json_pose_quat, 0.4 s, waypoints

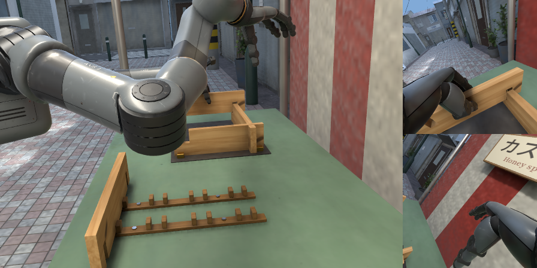R 618 -328 1121, 51 0 -86, 86 0 51, 96, tips 17 -13 122, 29 106 123, 6 107 125, -18 107 121. L 772 89 909, 33 -12 -94, -61 -79 -12, 12, tips 17 -29 123, 24 -57 125, 6 -57 124, -13 -56 121. Base. Camera -115 -919 1196, 61 73 -30, 75 -66 -7
{"right": {"position": [0.618, -0.328, 1.121], "rotation": [0.185, 0.682, 0.683, 0.186], "gripper": 0.096, "thumb": [0.017, -0.013, 0.122], "index": [0.029, 0.106, 0.123], "middle": [0.006, 0.107, 0.125], "ring": [-0.018, 0.107, 0.121]}, "left": {"position": [0.772, 0.089, 0.909], "rotation": [0.000, -0.928, 0.328, -0.177], "gripper": 0.012, "thumb": [0.017, -0.029, 0.123], "index": [0.024, -0.057, 0.125], "middle": [0.006, -0.057, 0.124], "ring": [-0.013, -0.056, 0.121]}, "base": [0.000, 0.000, 0.000]}

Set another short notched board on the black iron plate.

{"left": {"position": [0.772, 0.090, 0.905], "rotation": [-0.003, -0.929, 0.327, -0.174], "gripper": 0.000, "thumb": [0.021, -0.064, 0.108], "index": [0.022, -0.036, 0.116], "middle": [0.006, -0.051, 0.121], "ring": [-0.013, -0.050, 0.119]}}
